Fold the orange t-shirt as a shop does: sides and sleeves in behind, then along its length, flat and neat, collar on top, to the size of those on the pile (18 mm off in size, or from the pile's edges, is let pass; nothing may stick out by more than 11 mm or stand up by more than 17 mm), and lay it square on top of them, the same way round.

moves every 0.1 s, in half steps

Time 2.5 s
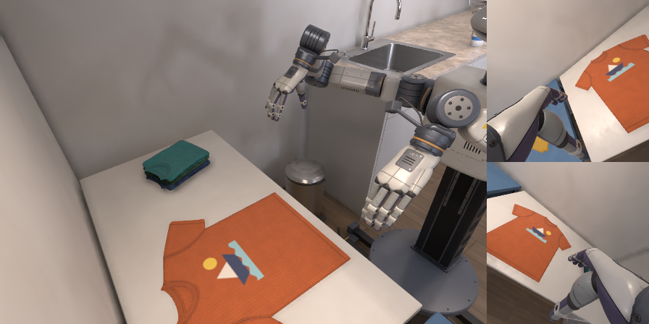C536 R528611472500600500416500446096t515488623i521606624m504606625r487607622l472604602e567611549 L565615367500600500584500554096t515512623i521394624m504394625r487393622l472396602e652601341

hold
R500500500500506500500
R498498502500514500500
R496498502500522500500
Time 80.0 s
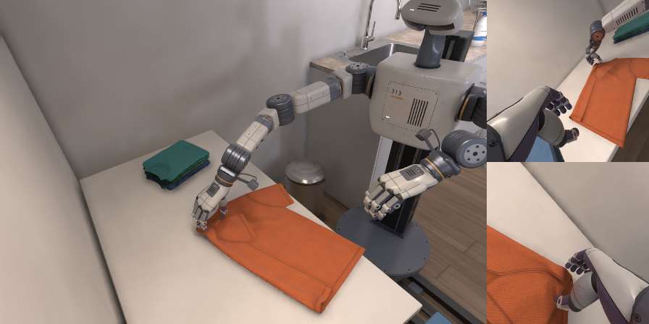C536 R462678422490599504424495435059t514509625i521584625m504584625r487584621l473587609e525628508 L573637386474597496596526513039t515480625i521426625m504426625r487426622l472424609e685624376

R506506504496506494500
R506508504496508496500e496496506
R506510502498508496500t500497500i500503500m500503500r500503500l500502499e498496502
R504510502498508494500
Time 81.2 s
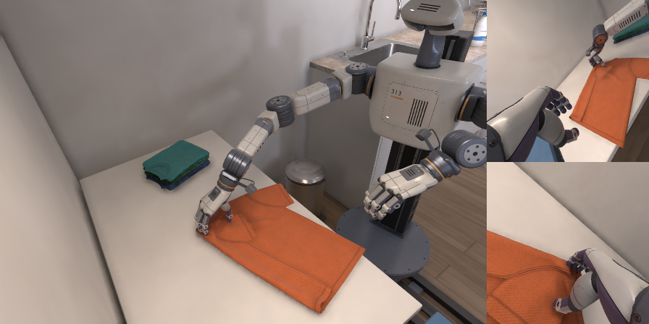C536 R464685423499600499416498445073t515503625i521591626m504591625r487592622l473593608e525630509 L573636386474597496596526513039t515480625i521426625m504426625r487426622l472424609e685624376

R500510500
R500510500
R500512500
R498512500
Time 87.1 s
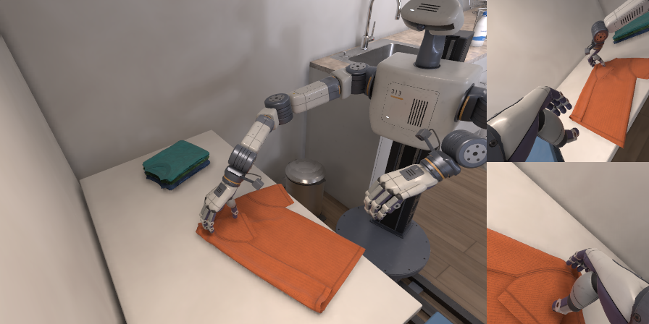C536 R469680421499600499419499442078t515500625i521593626m504593625r487593622l473592608e524629512 L573636386474597496596526513039t515480625i521426625m504426625r487426622l472424609e685624376

R505508486500492500500t500502500
R503510488500492500500t500503500i500497500m500495500r500496500l500498500
R504514490500492498500t500504500i500497500r500497500
R502514492500492498500i500496500m500495500r500495500l500496500
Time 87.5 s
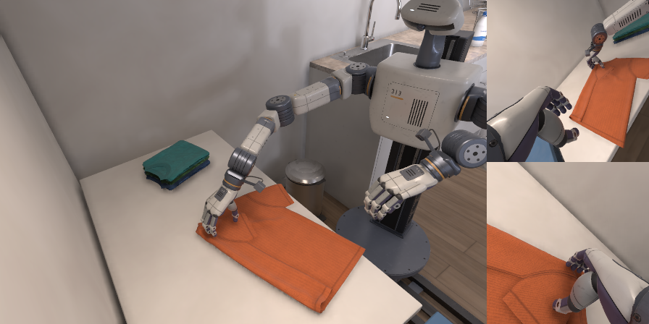C536 R470682419499600499422499437070t515503625i521588626m504587625r487588622l473589609e525630510 L573636386474597496596526513039t515480625i521426625m504426625r487426622l472424609e685624376

R502516494500492500500
R500514498500494500500t500503500i500496500m500496500r500495500l500496500
R500512498500494500500t500503500i500496500m500497500
R500508500t500503500
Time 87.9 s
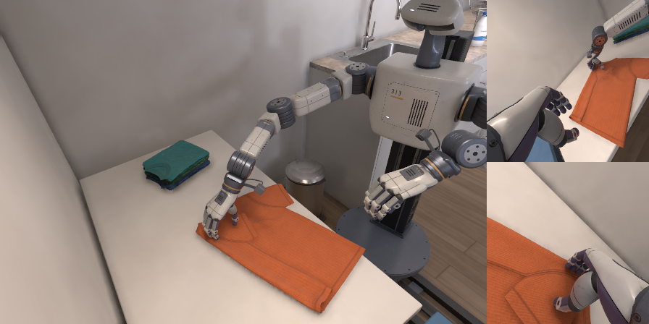C536 R470685418500600499425499433061t515507625i521583626m504583626r487583622l473584609e525632509 L573636386474597496596526513039t515480625i521426625m504426625r487426622l472424609e685624376

R500510500t500503500
R500510500500498500500t500504500
R500510500t500503500i500498500m500499500r500496500l500497500
R500510500t500510499i500493499m500496499r500493500l500494500
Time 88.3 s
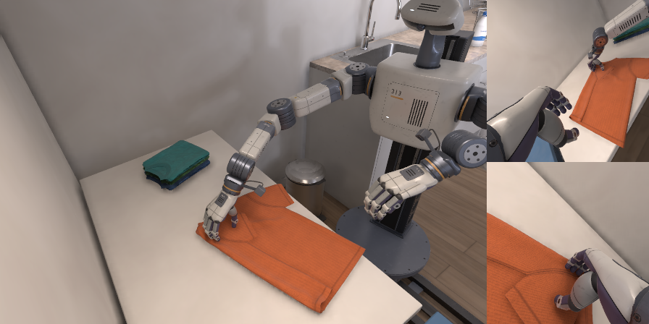C536 R470687418500600499426499432056t515511625i521581626m504582626r487582622l473583609e525633509 L573637386474597496596526513039t515480625i521426625m504426625r487426622l472424609e685624376

Rt501518498i500489499m500493499r500493500l500493500
Rt501515498m500493499r500494500l499494500
Rt500508499i500494500m500494500r500493500l499493500
Rt500501500i500496500m500494500r500492500l500492500
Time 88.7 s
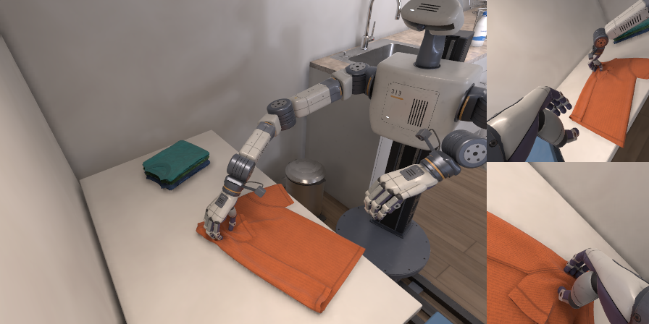C536 R470688418500600499426499432032t516526623i521571625m504574625r487573622l472575609e526633509 L573636386474597496596526513039t515480625i521426625m504426625r487426622l472424609e685624376

Rt499498501r500493500
Ri500498500m500496500r500494500l500495500
Rr500496500l500496500
Rt500499500i500499500r500497500
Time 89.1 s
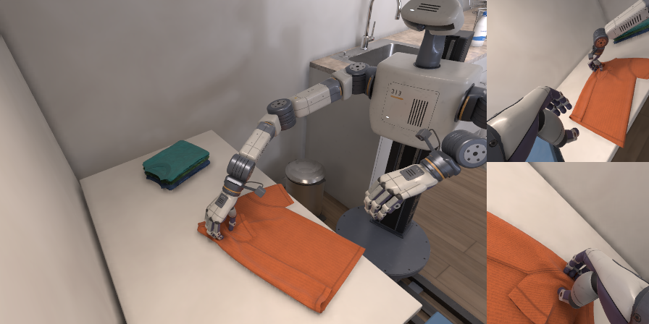C536 R470688418500600499426499432030t515524624i521568625m504569625r487565622l472567609e526633509 L573636386474597496596526513039t515480625i521426625m504426625r487426622l472424609e685624376

R500494500t500498500i500500501r500499500l500499501
R500478502498498500500t500494501i500505501m500505501r500506500l500506501
R502460506498494502500t500491501i500511501m500510501r500514500l500514501e489478523
R507450512498492502500t500491500i500512499m500512500r500514500l500515500
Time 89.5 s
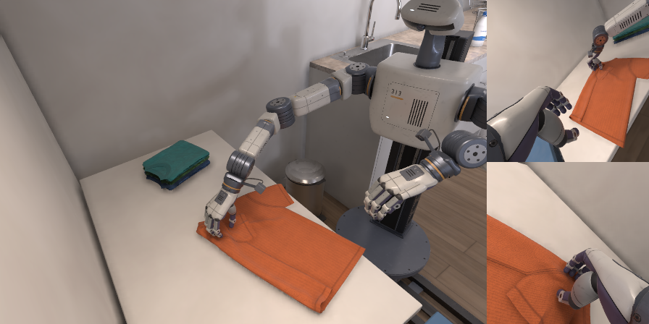C536 R470683418499600498428498431039t515519625i521573626m504573625r487571622l472573610e524631511 L573637386474597496596526513039t515480625i521426625m504426625r487426622l472424609e685624376

R511444518498490502500m500508500r500511500l500511499
R515438525496490502500i500503500
R520436535496488502500m500501500r500502500l500501499
R524438545496488502500m500499500
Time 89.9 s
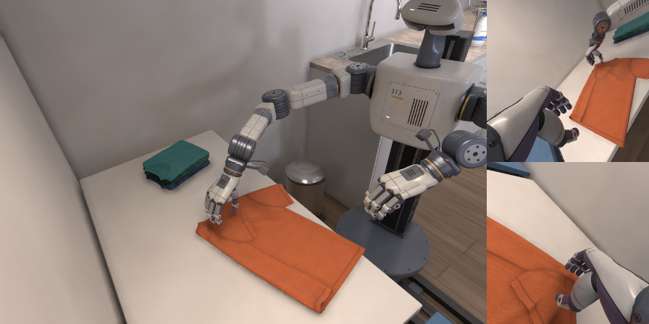C536 R473671423497600496433495426053t515513624i521581626m504581625r487581622l472583609e521627521 L573637386474597496596526513039t515480625i521426625m504426625r487426622l472424609e685624376

R531438555496488502500i500499500
R537444562496486502500t500501500e488480589
R539448568496486502500r500499500e492480590
R539454570496486500500e498484588
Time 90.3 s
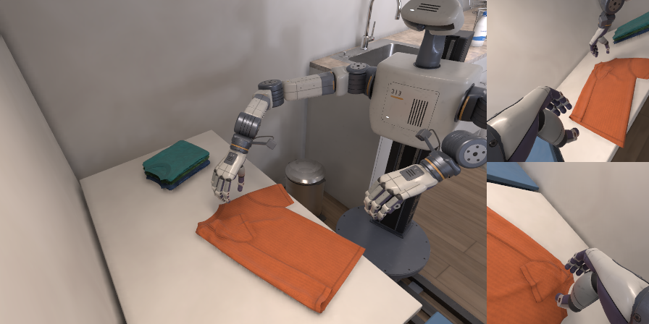C536 R480659435495600493440491420052t515513624i521580626m504580625r487581622l473583609e518623538 L573637386474597496596526513039t515480625i521426625m504426625r487426622l472424609e685624376

R541458574496486500500i500499500m500499500l500499500e504490592
R544464576496484502500e508486590
R544468576496486502500t500503500i500498500r500499500
R543470574496486502500t500501500i500499500
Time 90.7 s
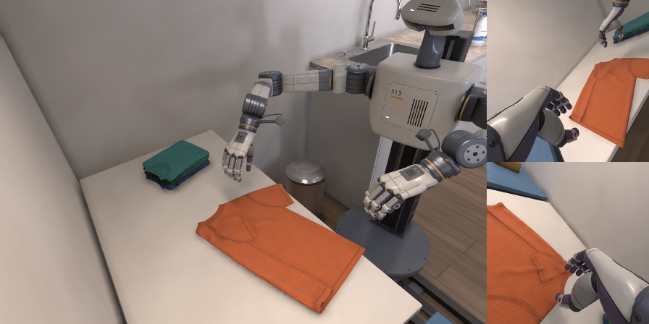C536 R489651451494599489449487415050t515514624i521579626m504579625r487580622l473582609e519620557 L573637386474597496596526513039t515480625i521426625m504426625r487426622l472424609e685624376

R541474570496486500500l500499500
R539478568498488500500
R535482562498490502500t500501500m500499500r500499500
R533484557498490502500
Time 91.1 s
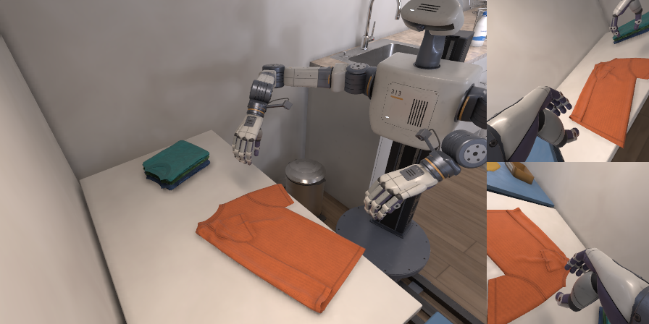C536 R497647465493599486456485411049t515515624i521579626m504579625r487579622l473581609e524619573 L573636386474597496596526513039t515480625i521426625m504426625r487426622l472424609e685624376

R528486549498490500500t500503500i500498500l500499500
R524490541498492500500t499500500i500499500
R515492529498494500500
R509496516t500499500
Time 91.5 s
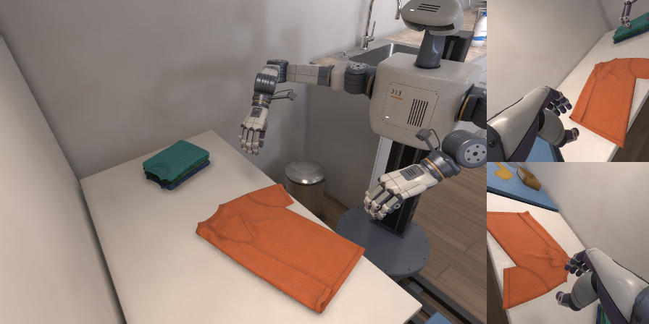C536 R501644473493598484462483409047t515516624i521577626m504578625r487579622l473580609e529618582 L573636386474597496596526513039t515480625i521426625m504426625r487426622l472424609e685624376

R502500504
hold
hold
hold
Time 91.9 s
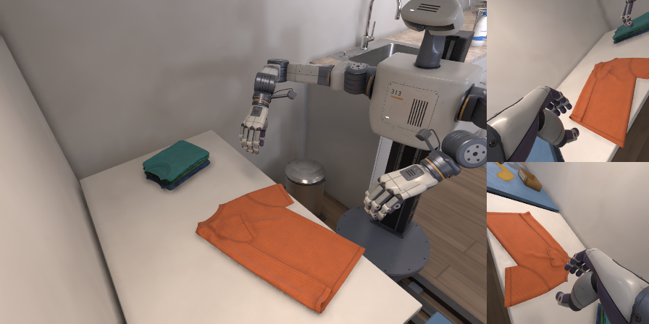C536 R502644474494599484462483409047t515516624i521577626m504578625r487579622l473580609e529618583 L573636386474597496596526513039t515480625i521426625m504426625r487426622l472424609e685624376

hold
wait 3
R506506498498502502500 L500508502500496502500m500499500r500499500l500499500
R512514497494504504500 L498518506498492504500t500501500i500499500
R518520497492504504500 L498528510496490506500
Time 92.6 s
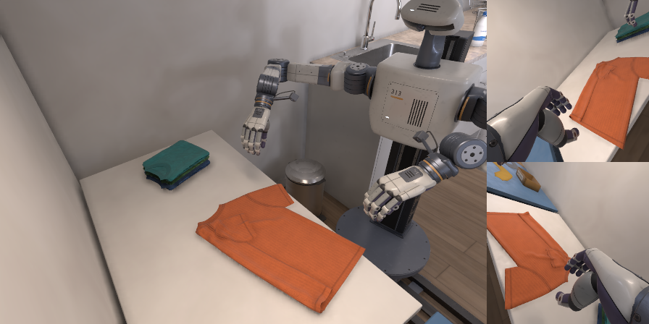C536 R503646473492598482461480410047t515516624i521577626m504578625r487579622l473580609e530618584 L573639386473596495595528516040t515481625i521426625m504425626r487425622l472423609e686625376

R520522495492506504500 L499530512496490506500m500499500r500499500l501499500
R524526493492506504500 L501536512496486508500
R526532493490508506500i500501500l500501500 L499540512494484508500t500501500i500499500l500499500
R526534495488508507500 L499544514494484510500
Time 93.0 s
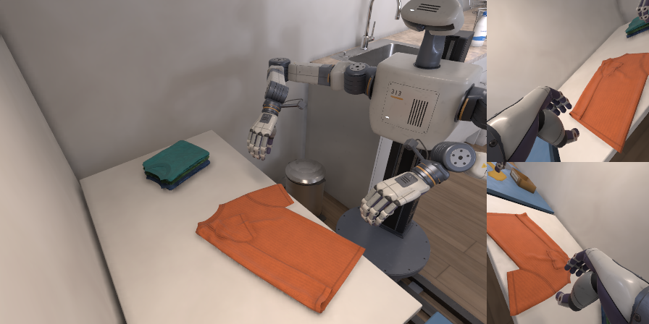C536 R508652472487596476457473414047t515516624i521578626m504578625r487579622l473581609e531619587 L573646389468594488591534524042t515481625i521425625m504424626r487424622l473422609e687630376

R528536495488508509500 L499546516494482510500t500501500m500499500r500499500l500499500
R530540493488510509500 L499550516494480510500
R530542491488510509500t500499500 L499552516494480510500t500501500i500499500l500499500
R530544493486510509500 L499554516495480512500
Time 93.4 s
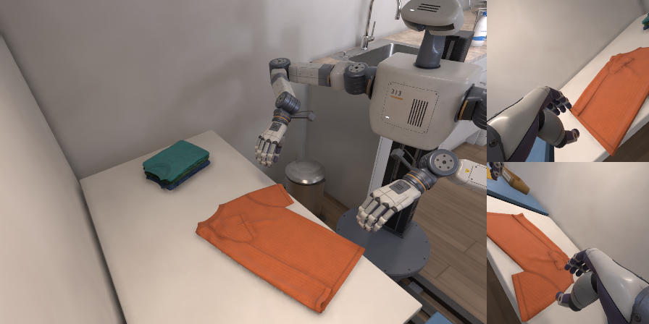C536 R514660470479593469454463419048t515515624i521578626m504578625r487579622l473581609e533621588 L572656392463591480584541535043t514482625i522424625m504424626r487423622l472421609e687638378

R528544493486510509500 L499554514495480512500t501502500m500499500r500499500l500499500
R528546493486510509500 L497554514493480512500e487548517
R524548493486510509500 L497554514492480510500i499499500r500499500l500499500
R522548495486510509500 L499554512492480510500
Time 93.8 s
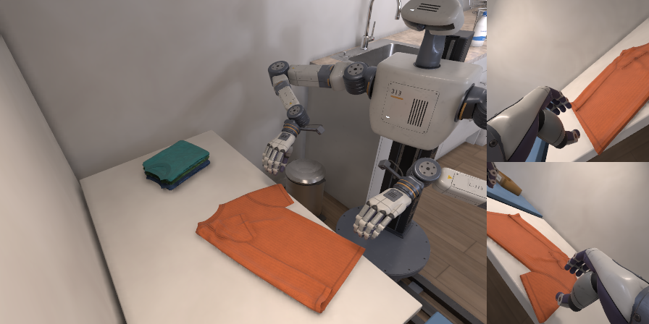C536 R519669469472588462451453427048t515515624i521578626m504578625r487579622l473581609e532625587 L571667394459587471575550544046t515484625i521423625m504423626r487422622l472420609e685648382

R520548495488510509500m500501500r500501500 L499554512495480512500t500501500i500499500m500499500r500499500l500499500
R518546495488510509500 L498552510495480512500i500499500
R516544495488508509500e493528480 L498550508494480510500r500499500l500499500
R512544497488508507500e497532482 L500548508494482510500i500499500
